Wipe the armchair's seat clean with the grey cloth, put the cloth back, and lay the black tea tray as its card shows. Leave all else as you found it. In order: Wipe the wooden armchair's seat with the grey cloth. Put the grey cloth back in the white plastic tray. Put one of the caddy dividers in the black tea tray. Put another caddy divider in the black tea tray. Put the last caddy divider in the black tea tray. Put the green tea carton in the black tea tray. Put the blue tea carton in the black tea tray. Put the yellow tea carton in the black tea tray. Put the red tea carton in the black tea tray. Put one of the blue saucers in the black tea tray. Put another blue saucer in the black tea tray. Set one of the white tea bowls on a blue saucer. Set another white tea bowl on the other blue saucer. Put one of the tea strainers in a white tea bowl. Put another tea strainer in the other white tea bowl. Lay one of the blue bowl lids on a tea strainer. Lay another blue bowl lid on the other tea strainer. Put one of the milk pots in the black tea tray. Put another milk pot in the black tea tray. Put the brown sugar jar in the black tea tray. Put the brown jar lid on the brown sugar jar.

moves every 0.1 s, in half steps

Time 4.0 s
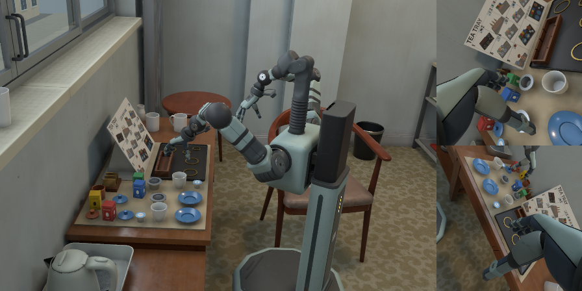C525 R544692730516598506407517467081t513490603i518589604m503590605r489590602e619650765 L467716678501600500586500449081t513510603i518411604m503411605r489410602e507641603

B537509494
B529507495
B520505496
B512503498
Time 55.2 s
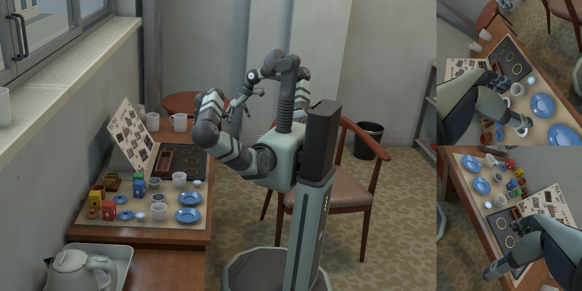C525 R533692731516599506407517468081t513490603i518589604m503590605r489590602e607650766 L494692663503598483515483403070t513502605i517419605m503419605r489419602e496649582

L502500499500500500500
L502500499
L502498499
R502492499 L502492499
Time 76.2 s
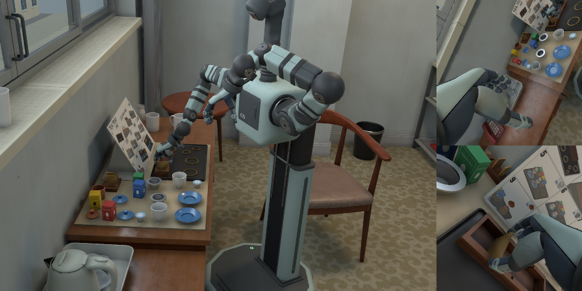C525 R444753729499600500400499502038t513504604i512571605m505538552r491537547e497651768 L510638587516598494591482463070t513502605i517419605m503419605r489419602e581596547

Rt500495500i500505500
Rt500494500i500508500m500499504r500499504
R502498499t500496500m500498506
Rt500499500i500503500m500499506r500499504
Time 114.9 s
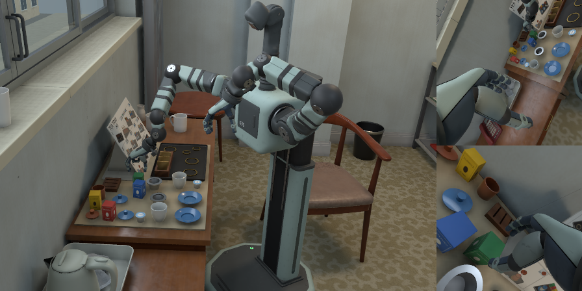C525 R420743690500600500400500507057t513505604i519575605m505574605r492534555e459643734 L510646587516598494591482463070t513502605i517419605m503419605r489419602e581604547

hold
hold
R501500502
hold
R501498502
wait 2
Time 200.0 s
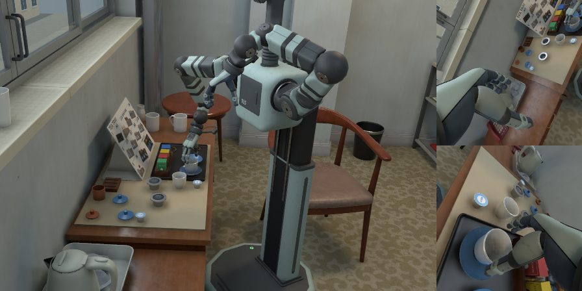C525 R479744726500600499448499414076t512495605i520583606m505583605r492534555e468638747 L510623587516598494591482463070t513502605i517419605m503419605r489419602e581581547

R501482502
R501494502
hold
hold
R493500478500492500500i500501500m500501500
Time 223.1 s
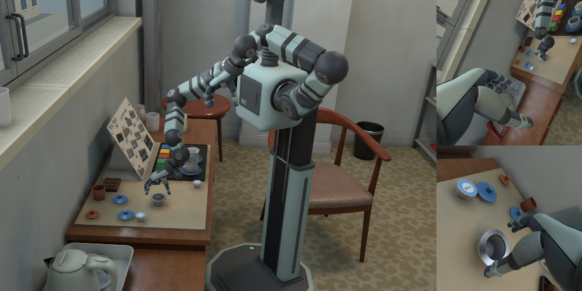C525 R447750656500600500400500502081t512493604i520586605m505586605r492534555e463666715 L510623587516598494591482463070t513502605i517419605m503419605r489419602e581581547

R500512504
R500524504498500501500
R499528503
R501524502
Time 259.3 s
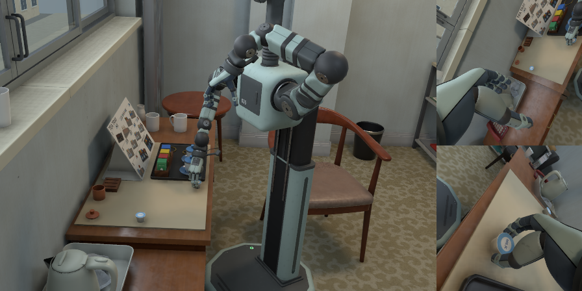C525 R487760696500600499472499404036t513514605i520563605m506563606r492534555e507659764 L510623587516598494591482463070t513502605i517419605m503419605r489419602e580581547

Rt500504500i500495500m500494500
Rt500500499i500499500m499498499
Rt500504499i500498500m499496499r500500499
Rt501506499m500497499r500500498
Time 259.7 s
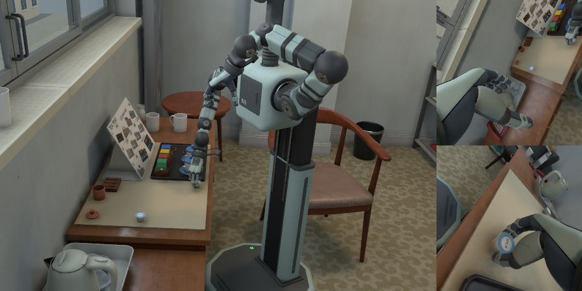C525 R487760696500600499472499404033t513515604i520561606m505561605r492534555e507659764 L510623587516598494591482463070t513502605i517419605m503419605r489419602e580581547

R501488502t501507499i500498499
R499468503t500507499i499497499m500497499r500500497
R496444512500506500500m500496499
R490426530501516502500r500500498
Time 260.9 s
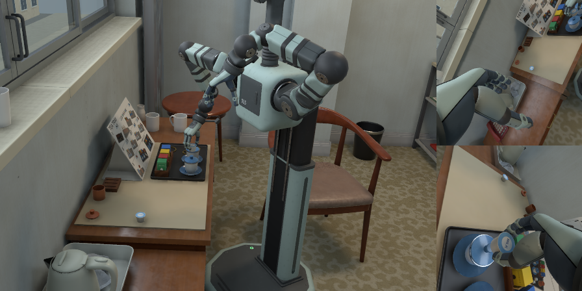C525 R479728729501600500429500429032t513516604i520561605m505561605r492535550e473622753 L510623587516598494591482463070t513502605i517419605m503419605r489419602e581581547

R492484600501538502500
R494494599501540502500
R494502599501538502500
R493510597501538502500
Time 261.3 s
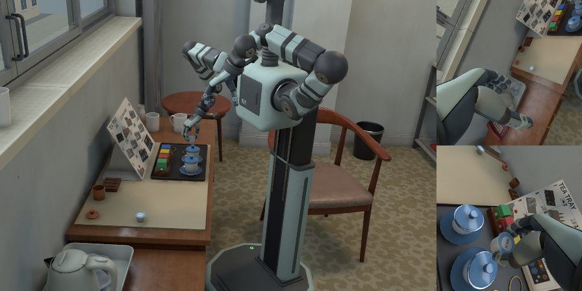C525 R477727749500600499413500451032t513516604i520561605m505561605r492535550e477623756 L510623587516598494591482463070t513502605i517419605m503419605r489419602e581581547

R493516597501538502500
R492526600500540500500
R488536597502538499500
R484550591502536499500
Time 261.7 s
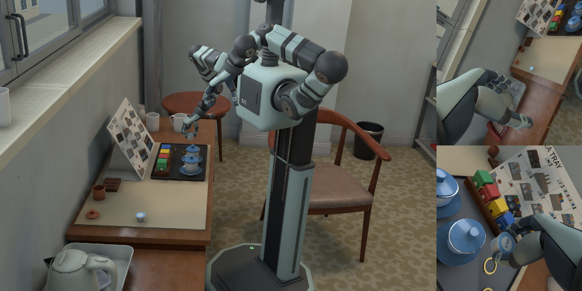C525 R475732767500600499404500474032t513516604i520561605m505561605r492535550e484627761 L510623587516598494591482463070t513502605i517419605m503419605r489419602e581581547

R482562580501534502500
R483578563501532502500
R484582543500528500500
R491570520502520499500
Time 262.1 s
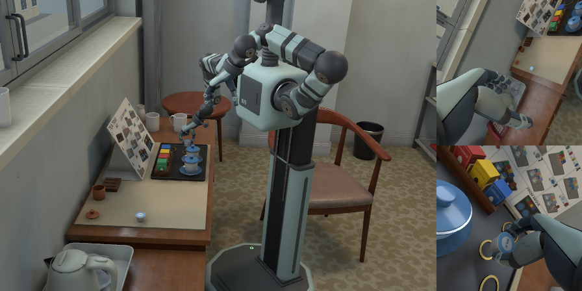C525 R470750782500600499400500498032t513516604i520561605m505561605r492535550e496638767 L510623587516598494591482463070t513502605i517419605m503419605r489419602e580581547

R496548505502512499500
R499524498
hold
hold
R502496499501500502500
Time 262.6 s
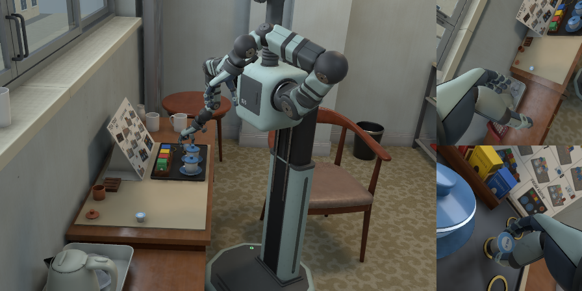C525 R470754782501600500400501502032t513516604i520561605m505561605r492535550e500643767 L510623587516598494591482463070t513502605i517419605m503419605r489419602e581581547

hold
hold
R503504501501500502500
R504510502
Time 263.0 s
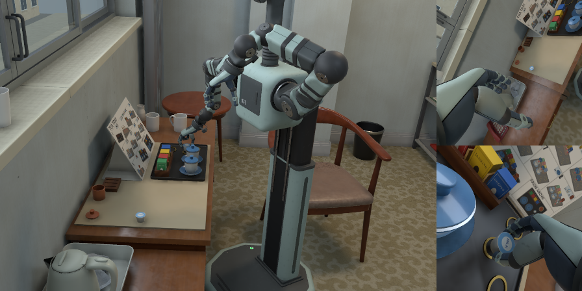C525 R470754782500600500400500502032t513516604i520561605m505561605r492535550e501643768 L510623587516598494591482463070t513502605i517419605m503419605r489419602e580581547

R503518501501500502500
R502524499
R502518499
hold
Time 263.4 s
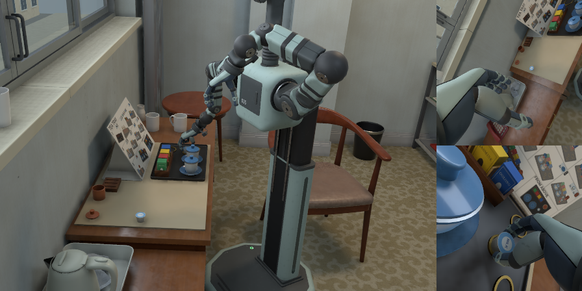C525 R470759783499600501400499502032t513516604i520561605m505561605r492535550e504648767 L510623587516598493591482463070t513502605i517419605m503419605r489419602e580581547

hold
Rt499505500m500497500
Rt500502500i500499500m500499500
Rt500499500i500501500m500501500
hold
Rt500499500i500501500m500501500
Rt500499500i500501500m500501500
Rt500497500i500503500m500503500
Rt500494500i500507500m500508500r500500502
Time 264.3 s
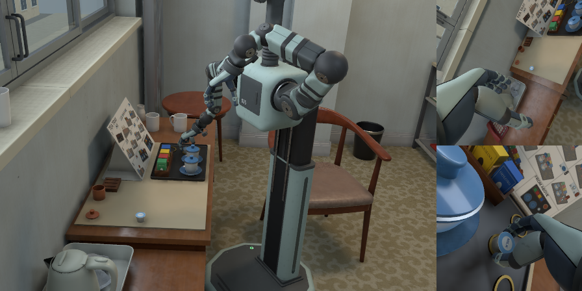C525 R470759783499600501400499502036t513514605i520563605m505563606r492535550e504648767 L510623587516598494591482463070t513502605i517419605m503419605r489419602e580581547

Rt500494500i500507500r500499503
Rr500499504
Rr500499503
Ri500501500r500500502
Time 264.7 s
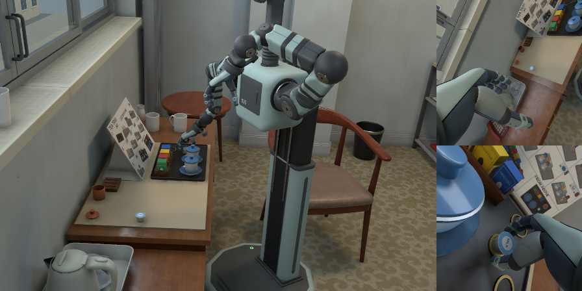C525 R470759783499600501400499502049t512509605i520570605m506570606r492534553e504648767 L510623587516598494591482463070t513502605i517419605m503419605r489419602e580581547

R502496499
R502484499r500500501
R502470499
R503464501
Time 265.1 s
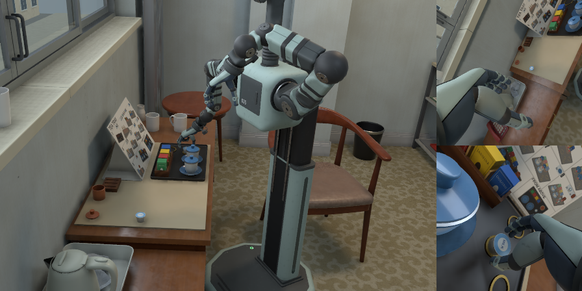C525 R470755782499600501400499502050t512508605i520570605m506570606r492534555e502645768 L510623587516598493591482463070t513502605i517419605m503419605r489419602e580581547

R502468499
R502480499
hold
hold
hold
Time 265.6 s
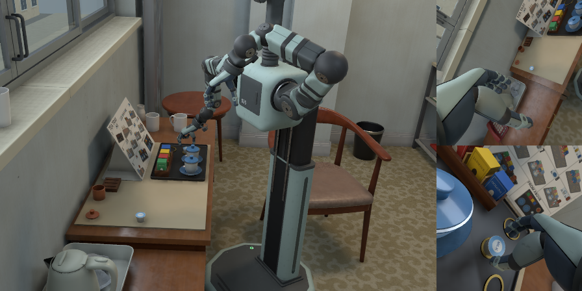C525 R470752782499600501400499502050t512508605i520570605m506570606r492534555e499641768 L510623587516598494591482463070t513502605i517419605m503419605r489419602e580581547

R493482488
R480466472
R468456449
R460456429
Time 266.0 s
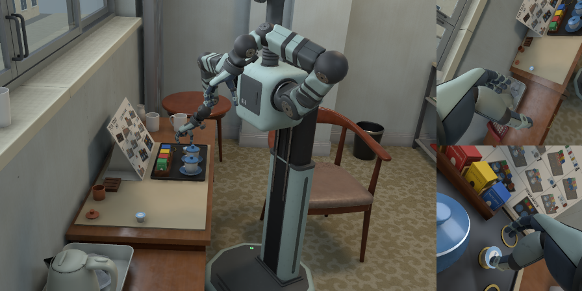C525 R466747777499600501400499502050t512508605i520570605m506570606r492534555e492635766 L510623587516598493591482463070t513502605i517419605m503419605r489419602e581581547

R459460412
R462466406
R468476400
R471482398
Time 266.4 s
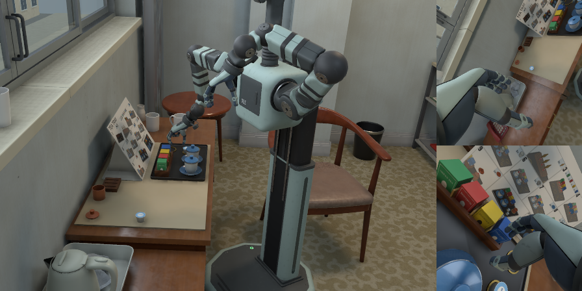C525 R458740757499600501400499502050t512508605i520570605m506570606r492534555e481627760 L509623587516598494591482463070t513502605i517419605m503419605r489419602e580581547

R475486397
R477490396
R480496394
R484500392
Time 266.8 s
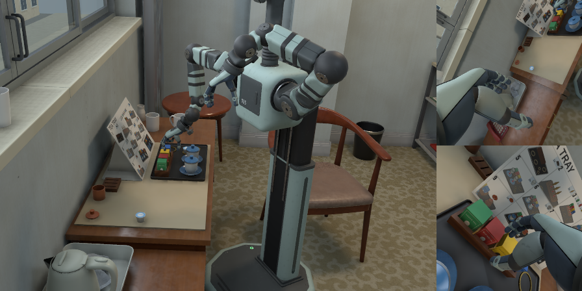C525 R453738736499600501400499502050t512508605i520570605m506570606r492534555e480626759 L509623587516598494591482463070t513502605i517419605m503419605r489419602e581581547

R485504394
R487506393e568590528
R487508393
R487510390
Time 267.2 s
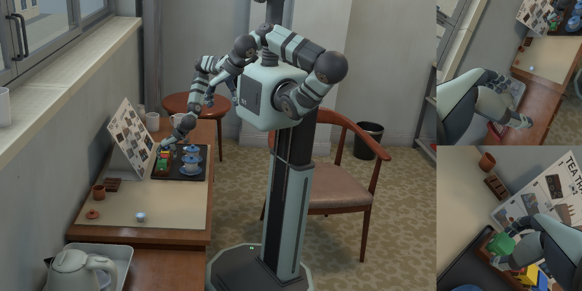C525 R450739716499600501400499502050t512508605i520570605m506570606r492534555e493644764 L510623587516598494591482463070t513502605i517419605m503419605r489419602e581581547

R487514393499498498500
R486514391e541630448
R486516395e538626433
R489516403e527610424
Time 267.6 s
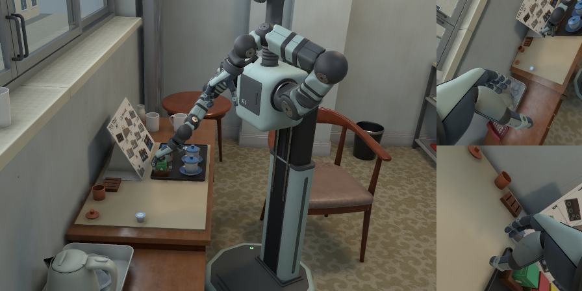C525 R447743692500600501400500502050t512508605i520570605m506570606r492534555e502671755 L509623587516598494591482463070t513502605i517419605m503419605r489419602e581581547

R490514421e508576434
R494510445e505550447
R496504472e507528470
hold
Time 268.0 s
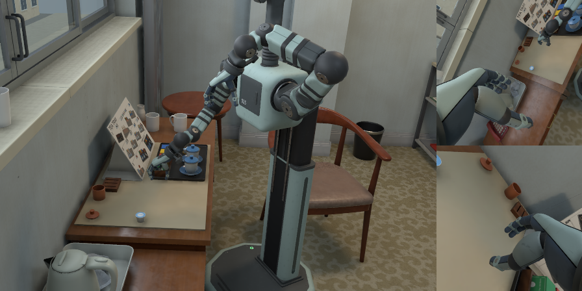C525 R445745679500600501400500502050t512508605i520570605m506570606r492534555e504683743 L510623587516598494591482463070t513502605i517419605m503419605r489419602e581581547

hold
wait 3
R501500502
hold
hold
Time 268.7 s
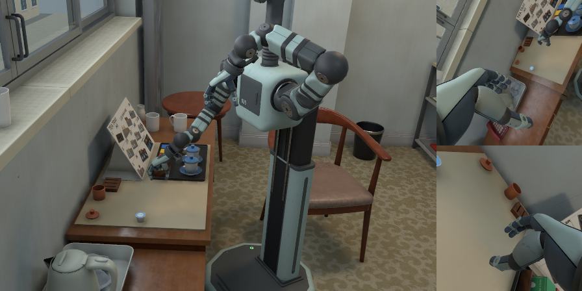C525 R445745679500600501400500502050t512508605i520570605m506570606r492534555e504683743 L510623587516598494591482463070t513502605i517419605m503419605r489419602e581581547

hold
R503504501 L503504501
R503518501e503518501 L503516501e500518500
R501534502e503536501 L503534501e500534500
R501544502e500546500 L503544501e500544500
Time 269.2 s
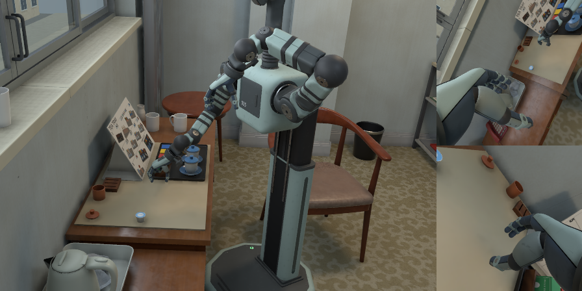C525 R445749679500600501400500502050t512508605i520570605m506570606r492534555e504686743 L510627587516598494591482463070t513502605i517419605m503419605r489419602e581585547

R500542500e500544500 L501544502e500544500
R502534499e500540500 L501536502e499540503
R502518499e501526502 L503520501e499524503
L503504501
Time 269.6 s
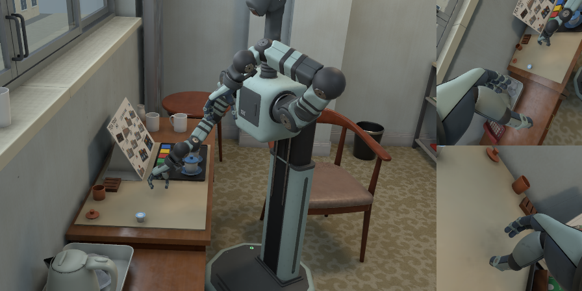C525 R445756679500600501400500502050t512508605i520570605m506570606r492534555e504694744 L510635587516598494591482463070t513502605i517419605m503419605r489419602e581593547

hold
hold
hold
hold
R499498503
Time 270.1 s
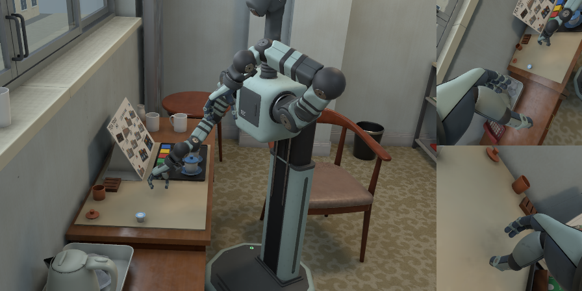C525 R445756679500600501400500502050t512508605i520570605m506570606r492534555e504694743 L510635587516598494591482463070t513502605i517419605m503419605r489419602e581592547

R494494509499500503500
R485490521499498506500
R474482533499498510500
R464472544500496512500
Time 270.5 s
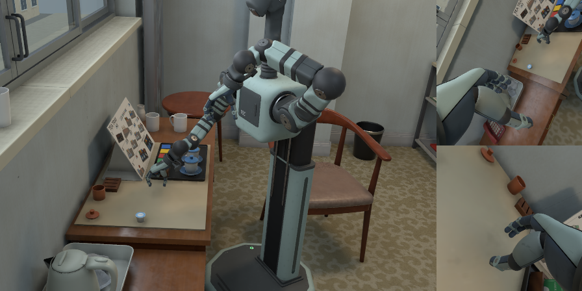C525 R443755682497600500400497501050t512508605i520570605m506570606r492534555e505692746 L510635587516598494591482463070t513502605i517419605m503419605r489419602e581593547

R457462551499494513500
R451454554500492514500
R450444555499490517500
R449434551498484515500e488438545
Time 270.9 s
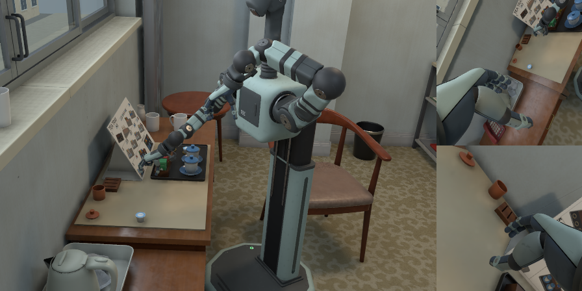C525 R431745694486599499401486496050t512508605i520570605m506570606r492534555e504683755 L510635587516598494591482463070t513502605i517419605m503419605r489419602e581593547

R452424544499480513500e487432544
R460420535501476509500e483428537
R470418519502472506500e477424531
R480418506502470503500e473422524
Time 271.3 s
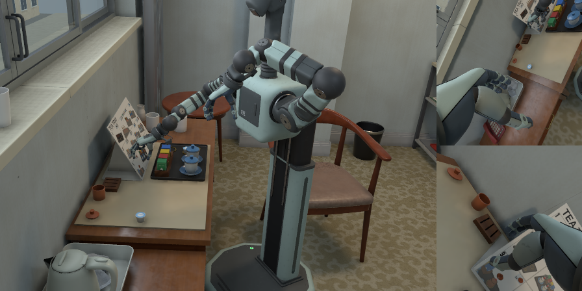C525 R422729701479598496405479479050t512508605i520570605m506570606r492534555e501668763 L510635587516598494591482463070t513502605i517419605m503419605r489419602e581592547

R490422495503470498500
R499428484505468492500e463426509
R508436476505470490500e462432503
R515446472506472487500e462442496
